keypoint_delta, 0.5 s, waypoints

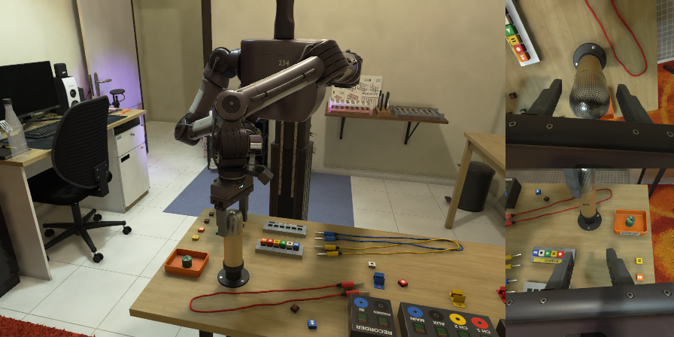R -28 400 929, -5 71 -70, -100 0 8, 44. L -41 445 729, 0 100 0, -55 0 -84, 75. Base. Camera 607, 1 38 93, 100 -1 0

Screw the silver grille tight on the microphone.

R499501500500499500500499500 L511437510491494490490504491 B500500500
